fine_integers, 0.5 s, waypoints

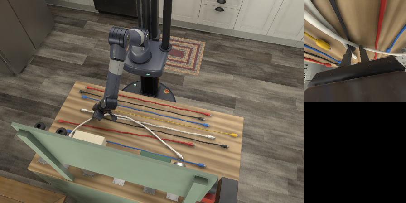R 571 -129 27, -1 -56 -83, 100 0 -1, 27. Base. Camera 1176 401 1288, -52 -15 -84, -26 97 -1
57104,-12908,2709,18814,18914,-5915,2662,0,0,0

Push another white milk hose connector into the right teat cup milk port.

57288,-12884,2711,18879,18959,-5699,2358,29,5,3
